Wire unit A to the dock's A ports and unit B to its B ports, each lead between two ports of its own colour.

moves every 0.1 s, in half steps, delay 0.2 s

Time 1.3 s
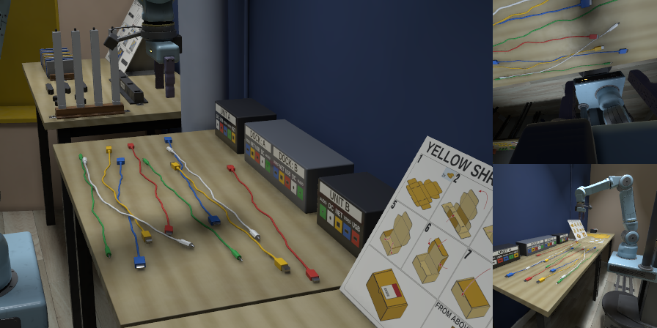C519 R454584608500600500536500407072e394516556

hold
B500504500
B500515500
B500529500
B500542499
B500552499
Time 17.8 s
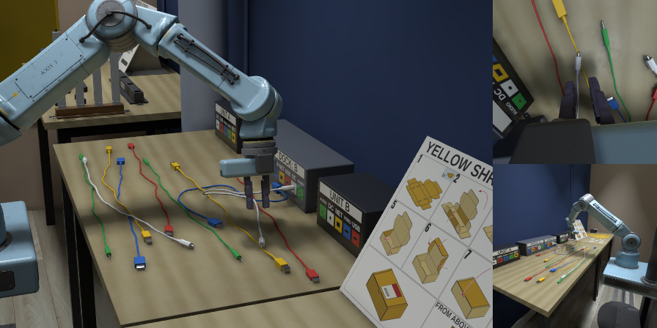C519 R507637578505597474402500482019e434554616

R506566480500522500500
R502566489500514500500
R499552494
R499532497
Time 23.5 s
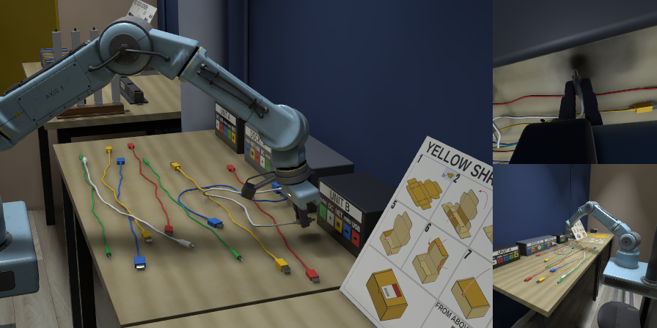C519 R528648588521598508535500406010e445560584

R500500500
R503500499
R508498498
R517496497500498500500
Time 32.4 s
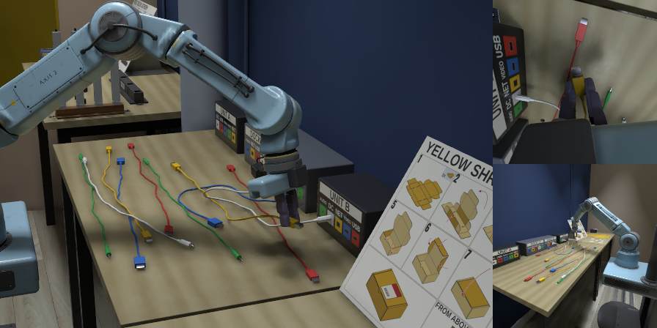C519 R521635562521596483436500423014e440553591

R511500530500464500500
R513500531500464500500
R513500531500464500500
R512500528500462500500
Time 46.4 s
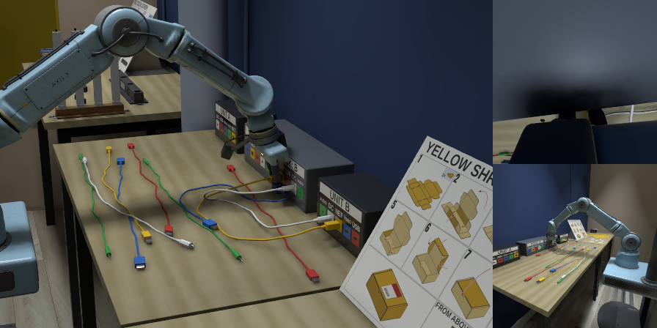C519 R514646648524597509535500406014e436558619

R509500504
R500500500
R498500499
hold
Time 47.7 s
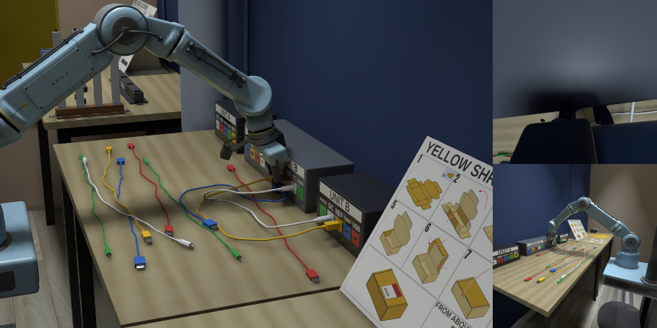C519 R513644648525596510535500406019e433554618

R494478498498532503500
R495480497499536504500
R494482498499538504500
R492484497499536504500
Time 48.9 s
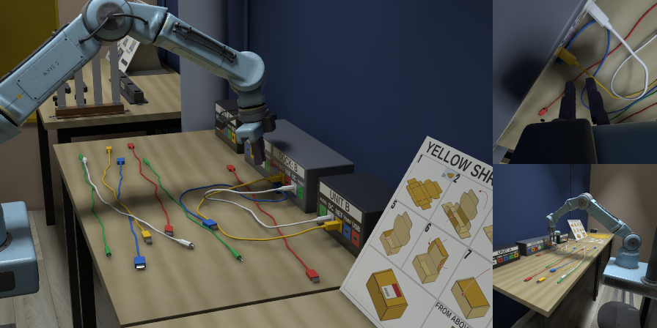C519 R505636648515599493459500409016e425553631

R478508504504536505500e488504521
R478508504504536505500
R482506502502536504497
R481508504503536502500
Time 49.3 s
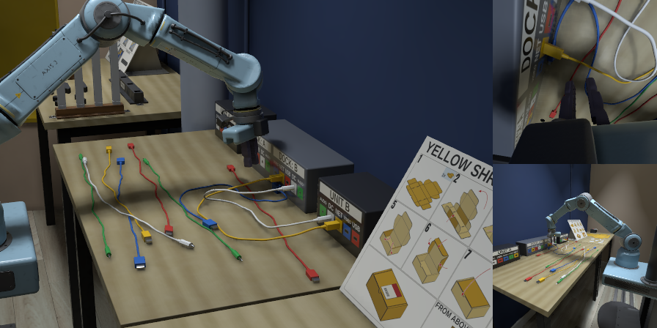C519 R500637648510599492439500421016e423554635

R479506502505536503500
R478506504505536503500
R483506503503532502500
R485506504503526502500
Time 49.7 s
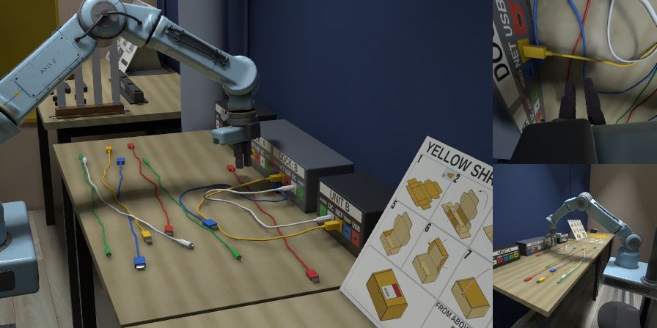C519 R496639649505600493418500443013e421554637

R489504502502518501500
hold
hold
hold
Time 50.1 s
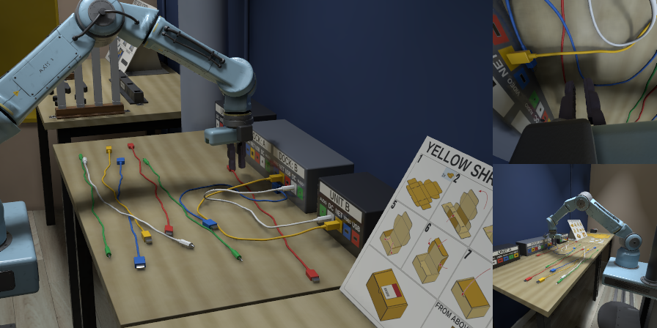C519 R493640649503600493410500456013e419554639

hold
R502516497
R503534495
R503550495
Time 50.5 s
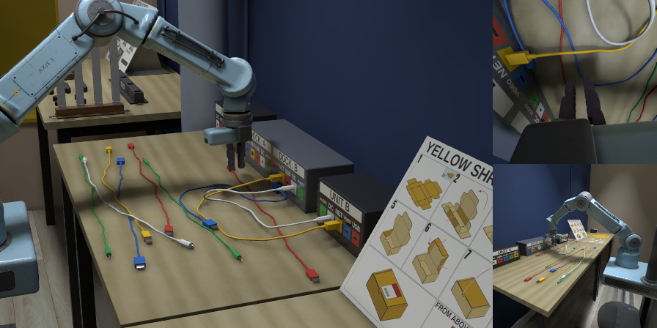C519 R493641649503600493411500455013e420555639

R502554497
R502546497
R501536498
R500522500502500501500
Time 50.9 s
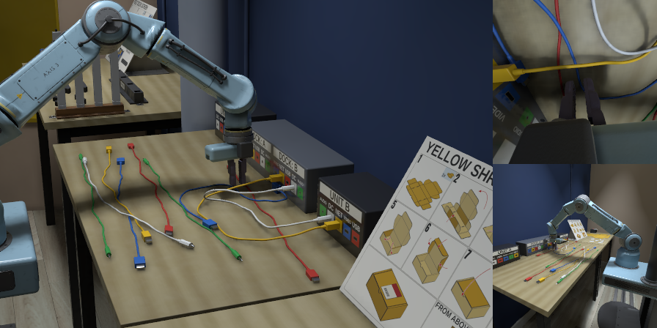C519 R494652648503600493411500455013e423559640

R500512500
R500504500
R500502500
R500502500500500500494
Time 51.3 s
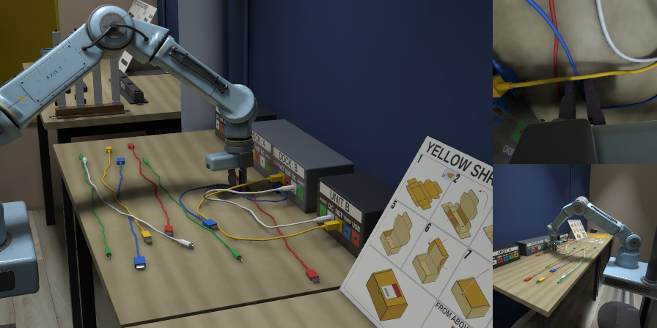C519 R494655648503600494411500455013e424561640

R500502500500500500494
R500502500500500500494
R500502500500500500495
hold
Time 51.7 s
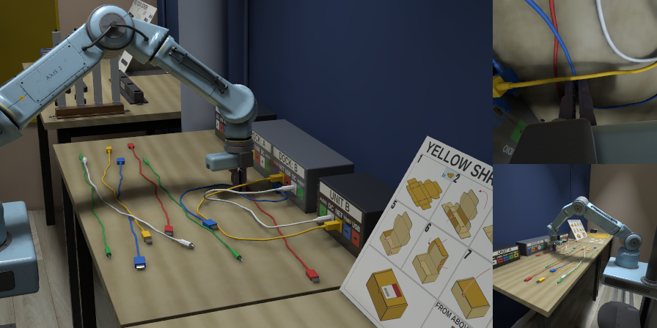C519 R494655648503600494411500455004e424561640

hold
hold
hold
hold
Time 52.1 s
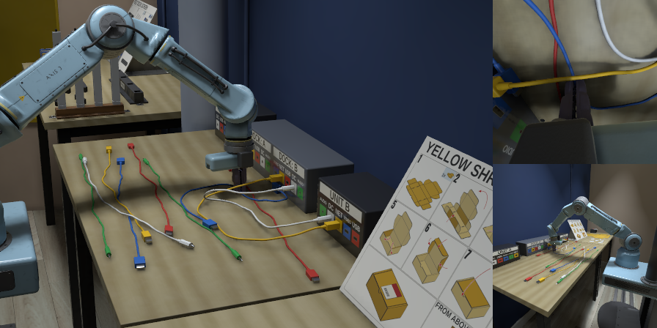C519 R494655648503600494411500455002e424561640

hold
R492484502500494500500
R483466503500488500500
R473462503500478500500
R463472504500472500500
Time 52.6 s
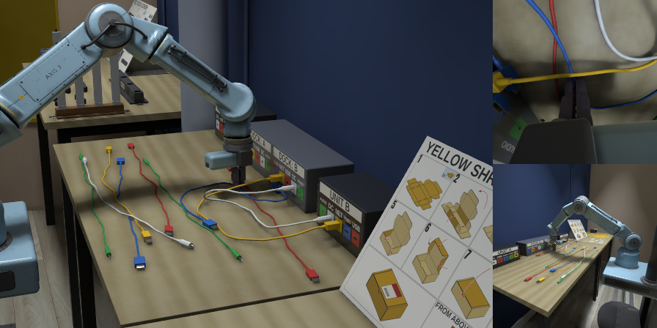C519 R492651648503600494413500451002e422558639

R454484507500468500500
R449492506498468499500
R449498506498470499500
R448500508500468500500
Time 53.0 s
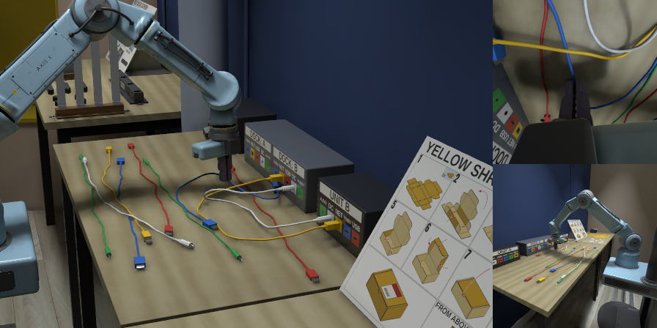C519 R482647650505600495428500431002e416550637

R449500506499468502500
R449498506499468502500
R448498508500470500500
R448500508500470500500
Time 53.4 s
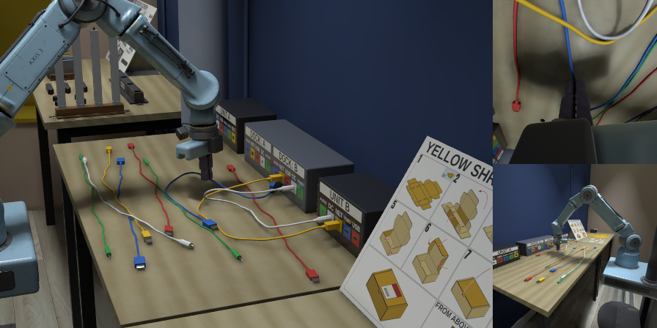C519 R470647651506600496446500416002e410543635

R449500506500468500500
R449500506500468500500
R447498507500470500500
R447498507500470500500
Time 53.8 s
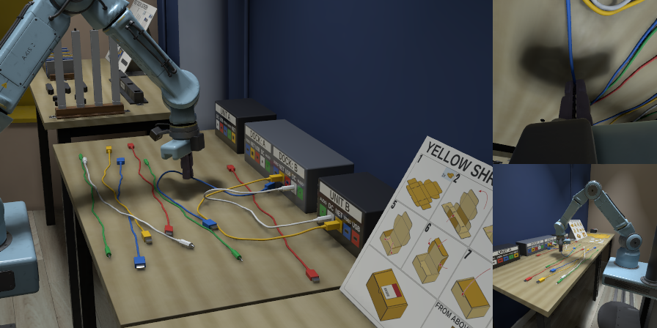C519 R461647652507600498465500406002e404538632

R449500506499468502500
R449500506499468502500
R448500508500468500500
R448498508500470500500
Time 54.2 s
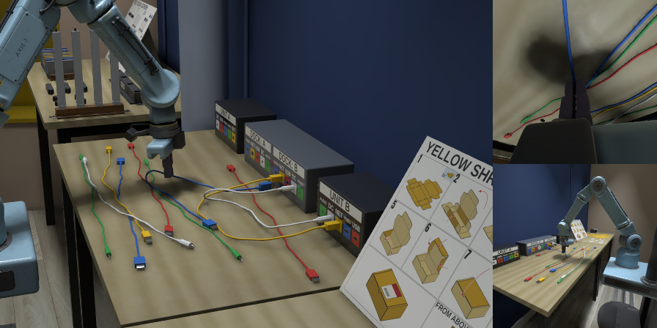C519 R448647654507600499491500400002e399534630

R449500506500470500500
R449500506500468500500
R448500505500468500500
R448500508500468500500
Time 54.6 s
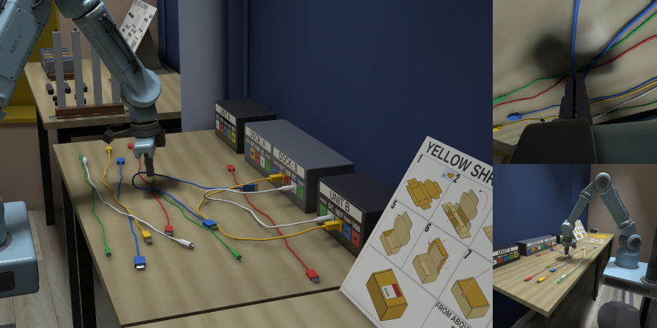C519 R438647655507600501512500401002e394530627

R451502508500470500500
R454506507499470502500
R461514504499472502500
R468522505502476501500
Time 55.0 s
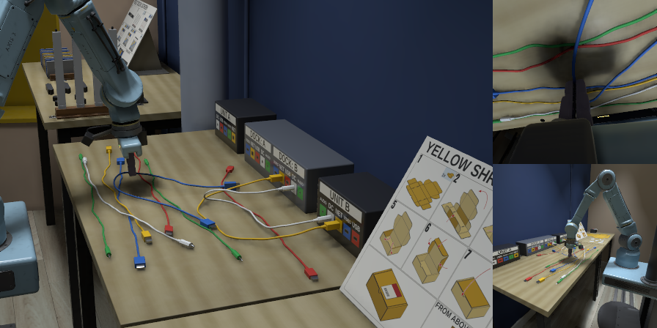C519 R427647657507600502534500406002e391528626

R476526503502480501500
R482524502500482500516
R489514502500488500500
hold
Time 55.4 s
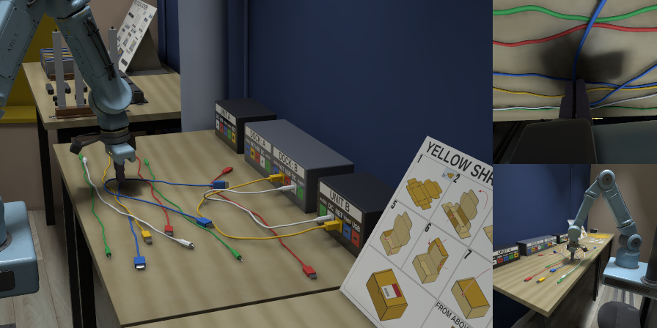C519 R422652657506600504549500413006e392529628

hold
hold
hold
R502478501
R504456501501500498506
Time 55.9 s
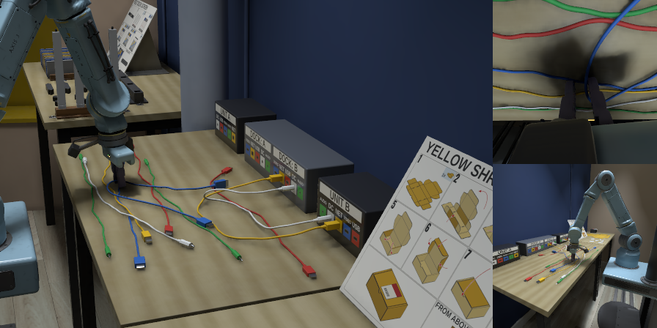C519 R421652657506600504551500414018e392530628

R523438501503500495500
R545434505504500491508
R571450506504502491500
R589474508505500493504
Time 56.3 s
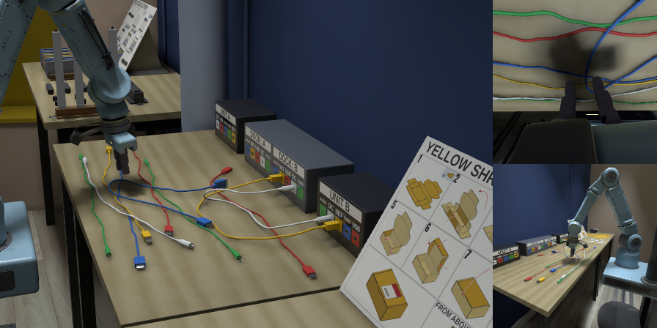C519 R428639658510599506551500414028e388524621

R601490509505500493500
R601492509503500492504
R598492509503500492500
R601496509506500492504
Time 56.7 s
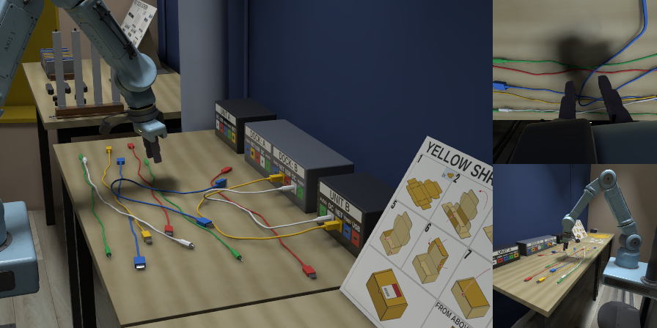C519 R446637660515599509551500414037e396527620

R598500509506500492500
R596504508506500492500
R580508507505500493500
R560508505503500495500
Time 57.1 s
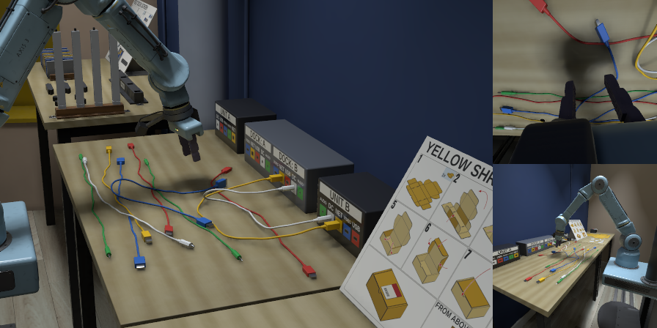C519 R468637662520597512551500414041e407533621

R531506504
R509502501501500498503
hold
hold
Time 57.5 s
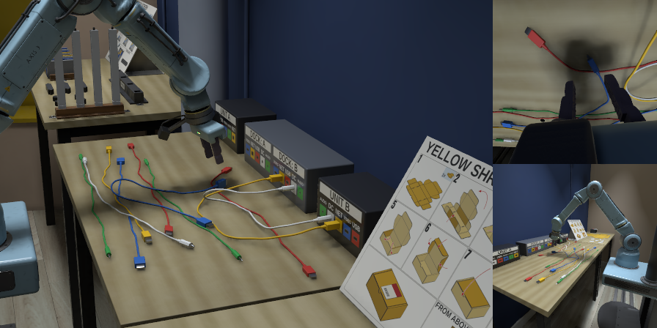C519 R476638663522597514551501414041e412537622

hold
hold
hold
hold
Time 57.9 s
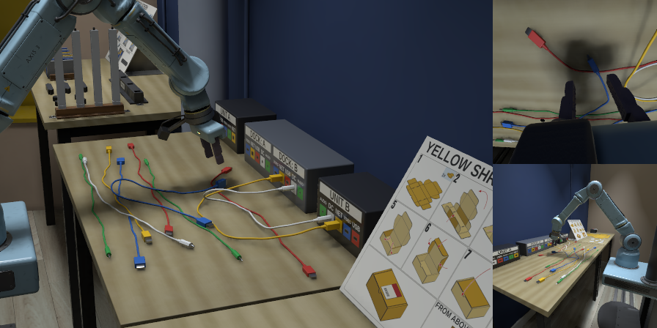C519 R476638663522597514551501414044e412537622

R502506497498494499495
R506512492498484499488
R509518487500476500500
R510520485500472500492
R510522485499470502500
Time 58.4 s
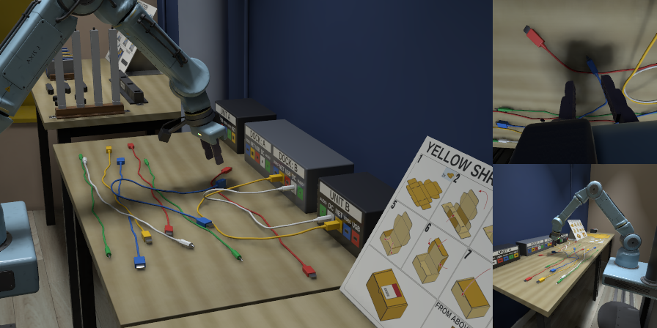C519 R477639662522596515558500418032e415537619

R512524486500470500492
R512528486500472500500
R508532488500476500500
R505536493500486500500
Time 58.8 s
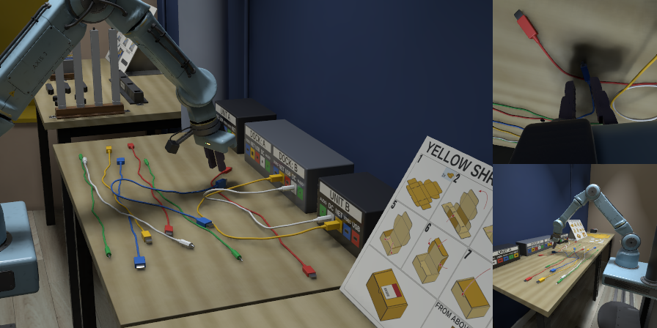C519 R479644658518597519574500433017e422541613

R501534496500494500500
R500522500
hold
R500500500
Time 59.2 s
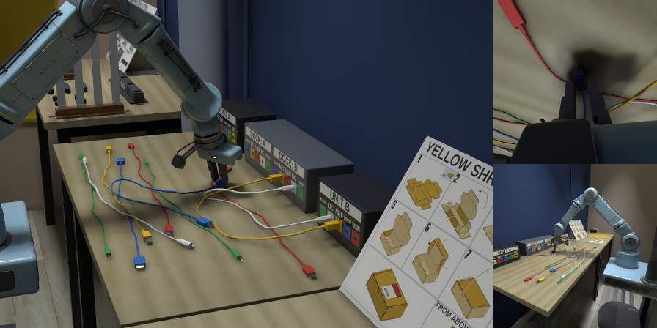C519 R480651657515597520580500440017e426544612

R500500500500500500483
hold
R500500500
hold
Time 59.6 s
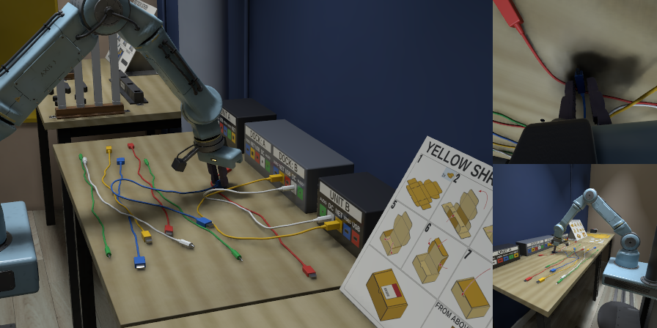C519 R480652657516597521580500440011e427544613

hold
hold
hold
hold
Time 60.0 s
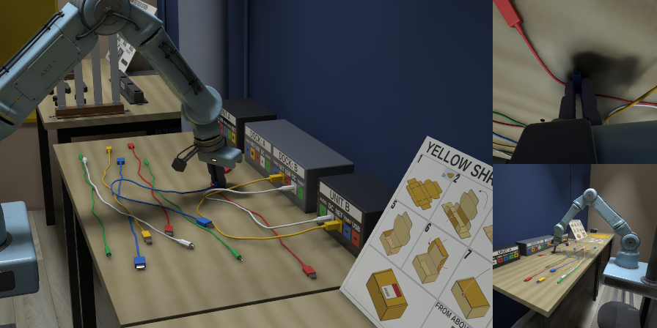C519 R480652657516597520580500440010e426544613

R507498500500502500500
R516498501
R523498501500504500500
R526500501
R523500501500504500500
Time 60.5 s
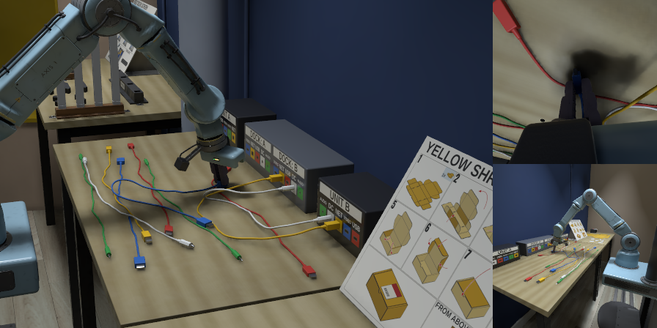C519 R483651657516597520579500439010e428545613

R517502500500504500518
R510502500
hold
hold
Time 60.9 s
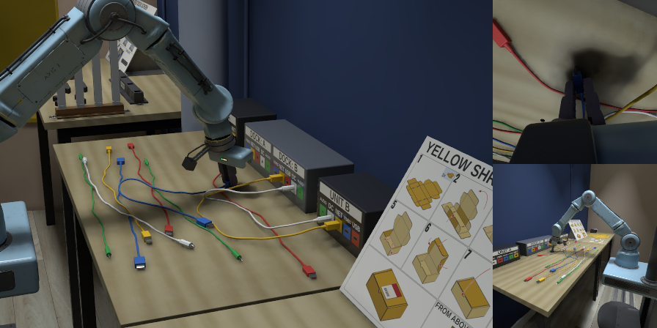C519 R487652657516597520578500437028e429547613

R499498502
R494498505
R486496510
R485496511
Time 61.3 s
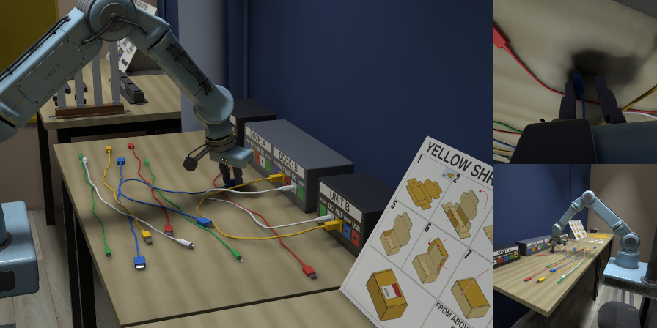C519 R487652658516597520578500437028e429547613

R485496511
R486496510
R487494508
R488494506
